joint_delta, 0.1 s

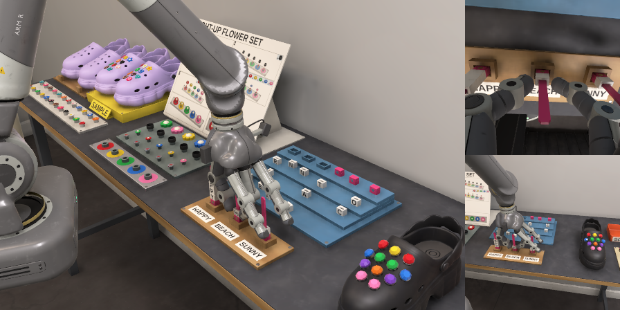R joints -20 16 -13 127 -8 43 59, 472 49 46, 1 -2 -100, 41 -91 3, 21, tips 0 -23 176, 30 119 162, 0 22 178, -30 119 162. Torso joints 692. Base. Camera 277 -920 666, 18 87 -45, 97 -23 -7

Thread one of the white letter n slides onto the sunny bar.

R500500500500500500500501t500500500i500505496m500500500r500505495 B500500500
